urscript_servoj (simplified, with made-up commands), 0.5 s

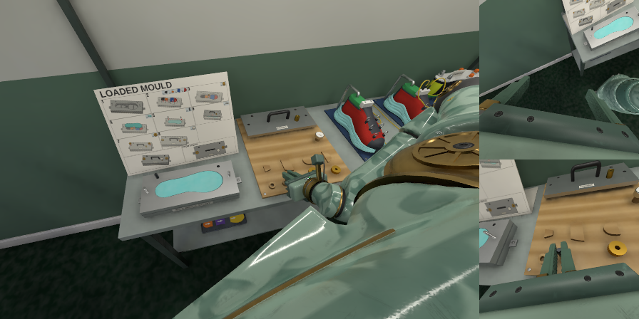R joints 53 81 -123 133 -13 -86 -29, 296 -385 55, 79 -20 -58, -24 -97 0, 9. L joints 37 105 -7 137 -98 78 -37, 365 324 399, 53 -20 -83, -77 -53 -36, 110. Torso joints 389. Base. Head -37 52. Camera 109 -45 589, 49 -37 -79, -60 -80 0
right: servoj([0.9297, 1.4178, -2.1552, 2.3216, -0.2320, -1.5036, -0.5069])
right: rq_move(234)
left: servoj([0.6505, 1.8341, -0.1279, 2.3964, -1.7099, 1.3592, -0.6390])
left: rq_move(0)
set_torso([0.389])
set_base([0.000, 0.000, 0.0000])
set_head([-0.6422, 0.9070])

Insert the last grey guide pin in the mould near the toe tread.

right: servoj([1.0911, 1.2846, -1.9974, 2.4284, 0.1754, -1.6458, -0.6855])
right: rq_move(255)
left: servoj([0.6540, 1.8331, -0.1375, 2.3983, -1.7133, 1.3555, -0.6374])
set_torso([0.390])
set_base([0.000, 0.000, 0.0002])
